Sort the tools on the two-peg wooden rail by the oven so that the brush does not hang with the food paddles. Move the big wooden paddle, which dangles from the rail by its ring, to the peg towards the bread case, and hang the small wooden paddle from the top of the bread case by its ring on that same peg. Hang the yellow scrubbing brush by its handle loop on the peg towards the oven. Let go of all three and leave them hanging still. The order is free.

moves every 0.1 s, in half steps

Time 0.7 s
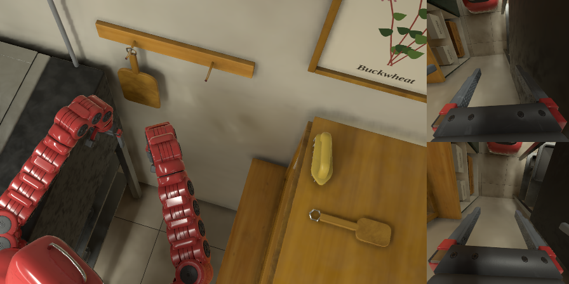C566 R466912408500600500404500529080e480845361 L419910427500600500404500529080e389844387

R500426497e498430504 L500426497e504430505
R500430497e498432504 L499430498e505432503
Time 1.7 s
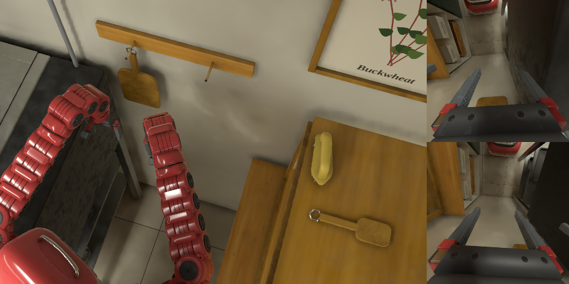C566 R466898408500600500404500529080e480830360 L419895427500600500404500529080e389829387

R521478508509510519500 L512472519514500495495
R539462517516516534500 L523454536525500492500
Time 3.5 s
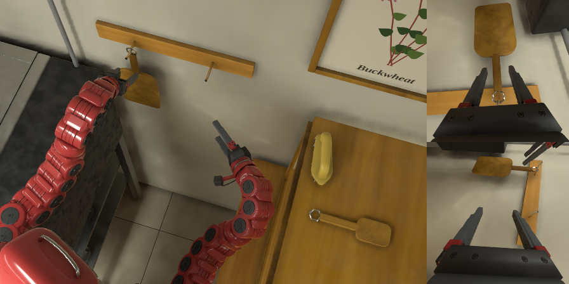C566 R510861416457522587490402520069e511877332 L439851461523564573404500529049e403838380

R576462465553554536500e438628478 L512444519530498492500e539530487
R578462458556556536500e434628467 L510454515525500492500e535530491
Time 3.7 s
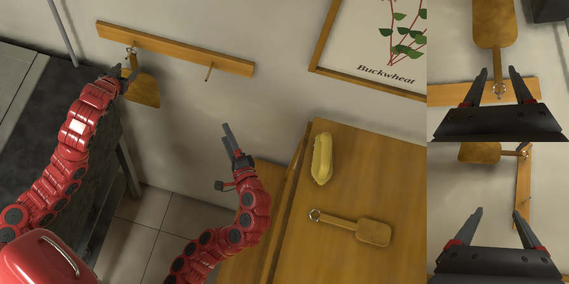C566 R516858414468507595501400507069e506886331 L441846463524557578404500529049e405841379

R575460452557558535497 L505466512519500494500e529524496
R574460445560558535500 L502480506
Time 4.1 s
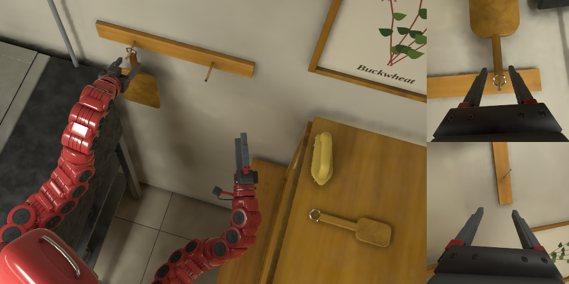C566 R528852407498475597517404476066e494901327 L442842465525551582404500529049e409843378

R584468429558562539497e390550496
R586472425557562541500e395534505 L497498497
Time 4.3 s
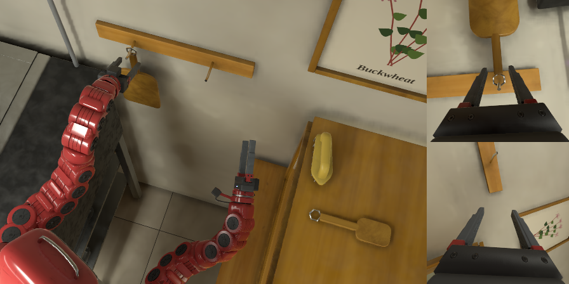C566 R534850402515462591521411459063e487906326 L442842465525550583404500529049e409843378

R587476421557562543500e401522512
R586480416554562546500
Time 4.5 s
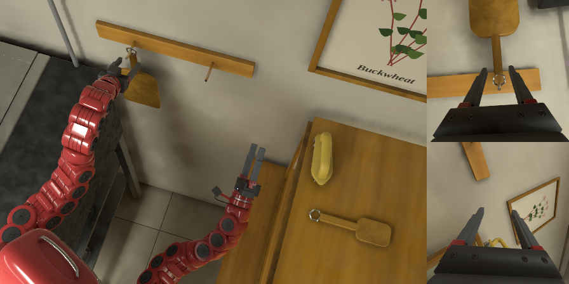C566 R541848396533452581522420444063e479908326 L442842465525550583404500529049e409843378

R585480412554562549500
R585482409549560553500
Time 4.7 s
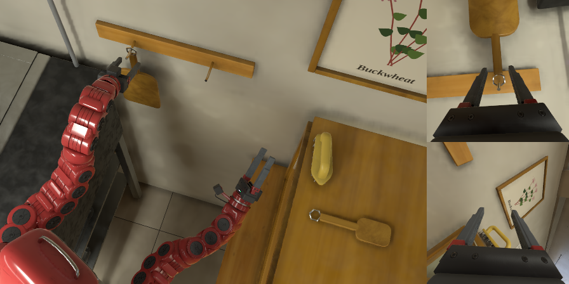C566 R548846390550446568521432430063e473908327 L441842465525550583404500529049e409844378

R587484405547558557496
R586488404544556560500 L500498497
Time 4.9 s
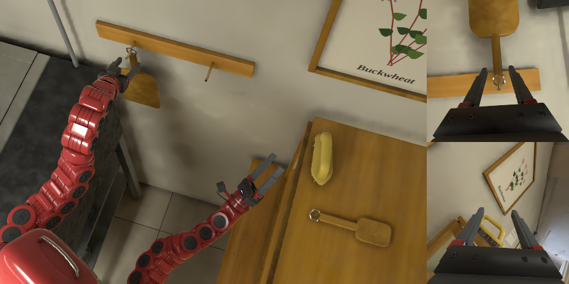C566 R553845385563446556519441422063e469905330 L441842465525550583404500529049e409844378

R587490402543556564495
R586494404541554565500e482394556 Le497500503
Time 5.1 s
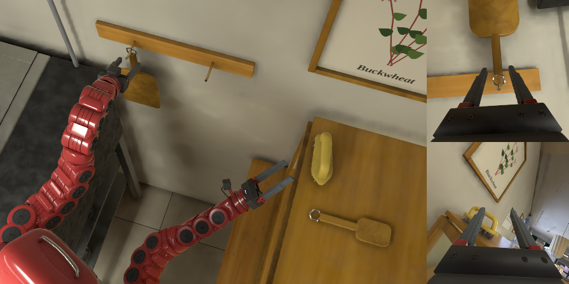C566 R561844376580453536514456411058e465898334 L442842465525550583404500529049e409844378

R587496405541550568500e512394556 Le498500501
R590502408538548570500e543402555 Le497500503
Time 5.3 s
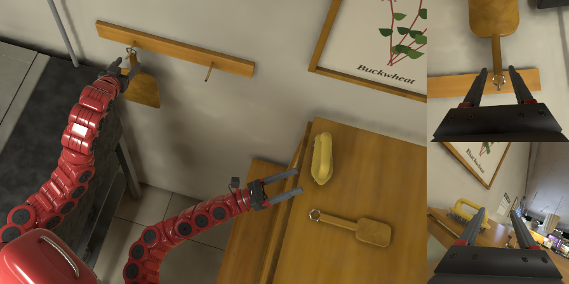C566 R568843368591464519507468406058e465890338 L441842465525550583404500529049e409843378

R591512415535544573497e576410556
R594520423533542574500e611416554
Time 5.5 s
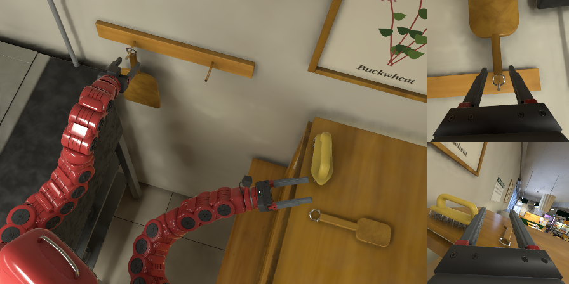C566 R575844361598479505501479402055e469883342 L441842465525550583404500529049e409843378

R597524428533538577500e643412548
R599530437532534579500e669396532
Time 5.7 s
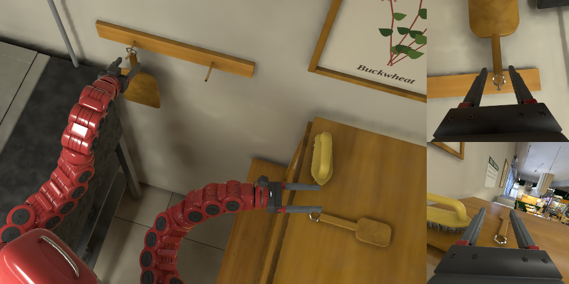C566 R583845356600498493493487401055e478878346 L441842465525550583404500529049e409843378

R600532441530532577500e682384508
R591532449528528571500
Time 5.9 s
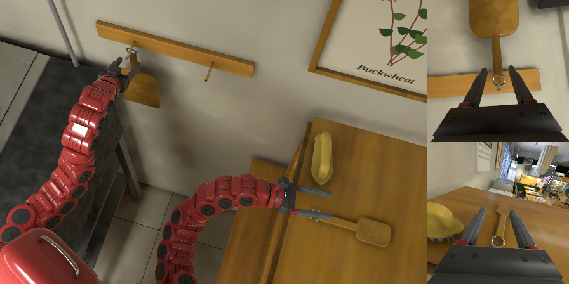C566 R589847352598513487488492401055e491870348 L442842465525550583404500529049e409843378

R581530453526526565497
R567526458520522557500
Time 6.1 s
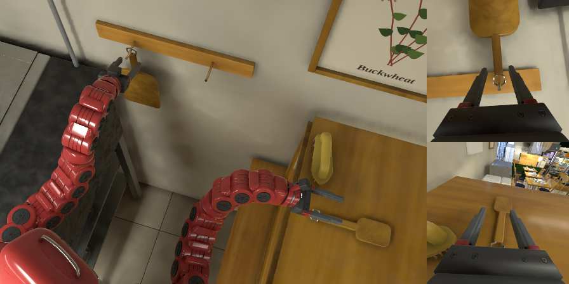C566 R598851348591535480479498402053e504862347 L442842465525550583404500529049e409843377

R553520464518516548500
R537516473513512536500
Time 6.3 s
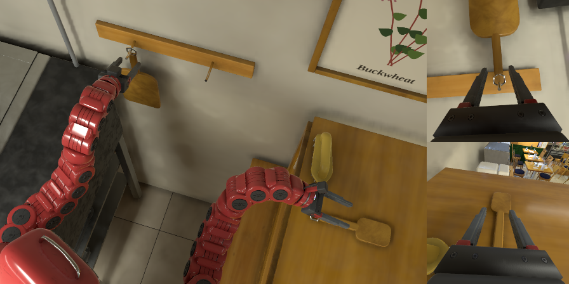C566 R603853346585548477474499403052e515854344 L442842465525550583404500529049e409843378

R524510479510508526500 L496498498
R511506488506504516500
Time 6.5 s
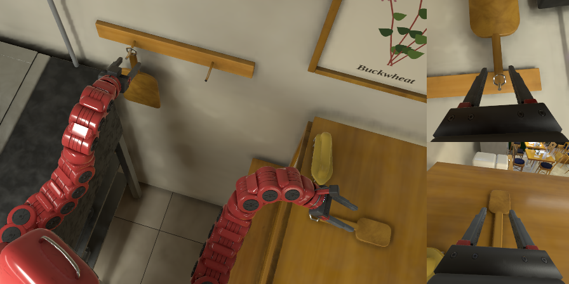C566 R606854344580555476471500404052e521850341 L442842465525550583404500529049e409843378

hold
hold
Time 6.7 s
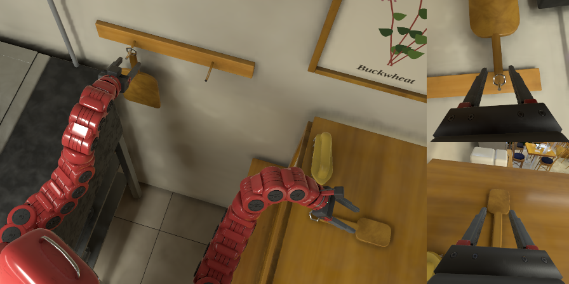C566 R606854343578558476471500404052e523848340 L442842465525550583404500529049e409843378

hold
R497498497501500502500 L497498497
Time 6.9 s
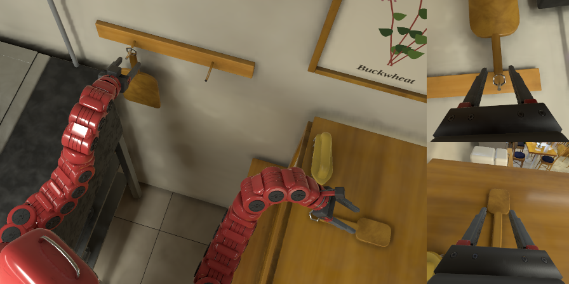C566 R606854343578558476471500404052e523848340 L442842465525550583404500529049e409843378

hold
hold
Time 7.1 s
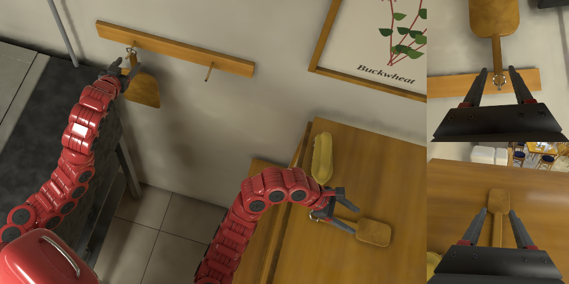C566 R606854343577559476471500404052e524847339 L442842465525550583404500529049e409843378

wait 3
R495496497 L495496497
R495494497 L493496495
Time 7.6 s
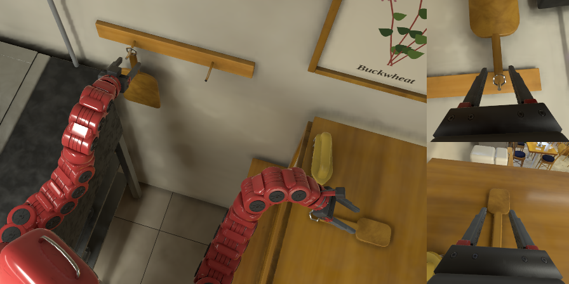C566 R606854343577559476471500404052e524847339 L442842465525550583404500529049e409843378

hold
R495494497
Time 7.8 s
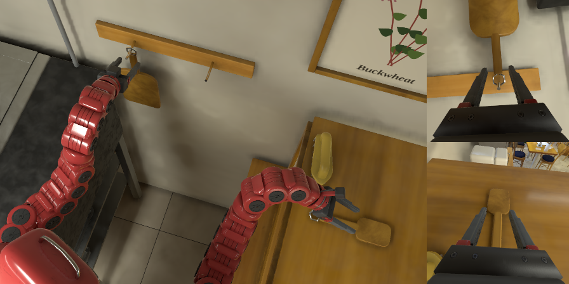C566 R606854343577559476471500404052e524847339 L441842465525550583404500529049e409843377

hold
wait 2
R496512495500500500496 L501500510502500499497e508508512
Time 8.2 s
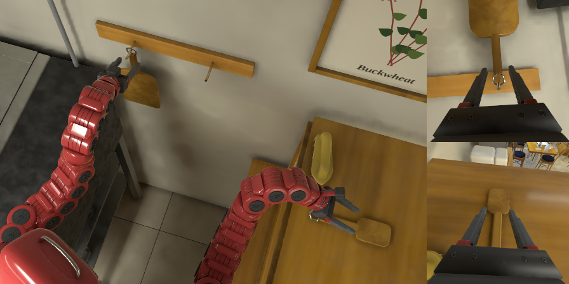C566 R606854343577559476471500404052e523847339 L441842465525550583404500529049e409843377

R496526495499500498492 L504504520502500499494e511510522
R498540494 L509508532
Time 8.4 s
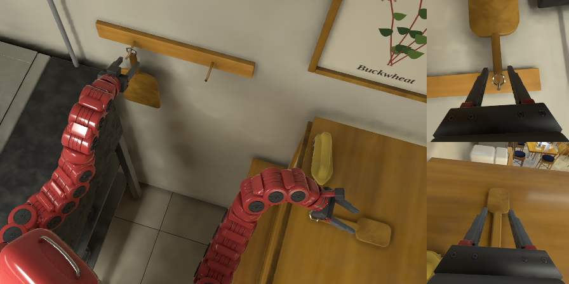C566 R606855343577559476471500404044e523849340 L442842466526550583404500529043e409844378

R500546494 L509510537
R500540494 L509508535
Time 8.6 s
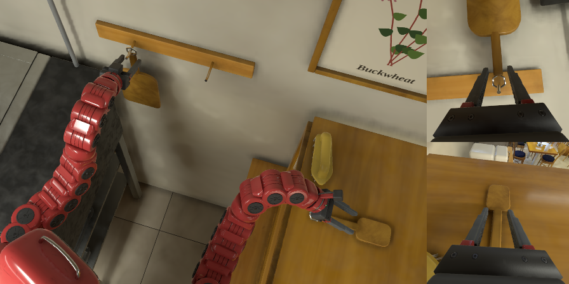C566 R606859343577559476471500404044e522852340 L443843469525550583404500529043e410844381

R500534494 L505504527
R499522496 L503500516
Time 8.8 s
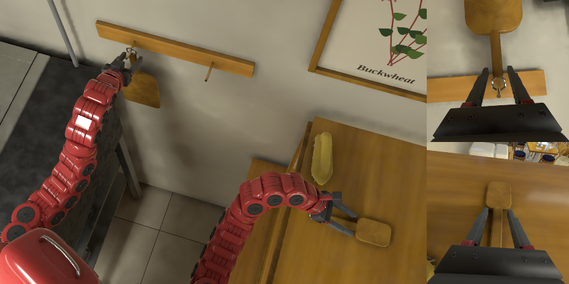C566 R606862343578559476471500404044e521855340 L444844471525550583404500529043e409844383

R499510496500500500497
hold
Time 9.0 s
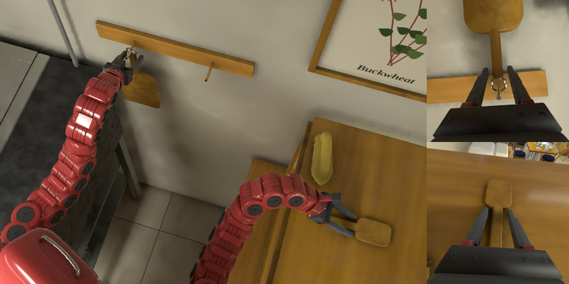C566 R607864342578558476471500404044e521856340 L444844472525550583404500529043e409843383

R497498497500500500460 L497498500500500500460
R496496498500500500460 L496498498500500500460
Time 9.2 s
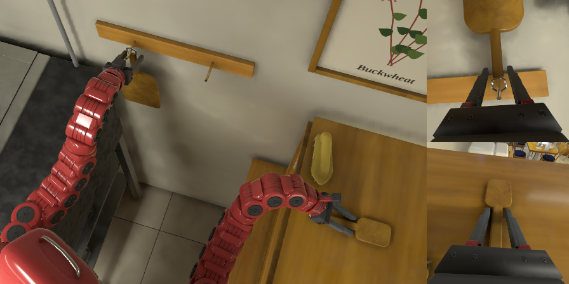C566 R607864342578559476471500404028e521856340 L444844473525550583404500529043e409843383

R496496498500500500472 L496498498500500500460
L496496498500500500471
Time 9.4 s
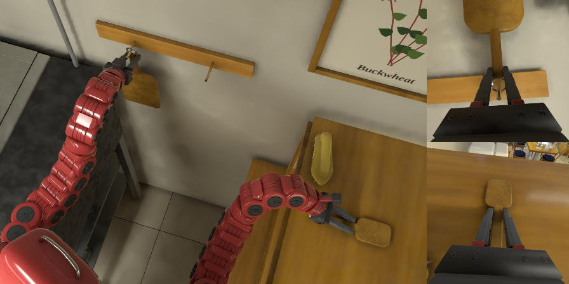C566 R607864342578559476471500404023e521856340 L444844473525550583404500529024e409843383

hold
hold
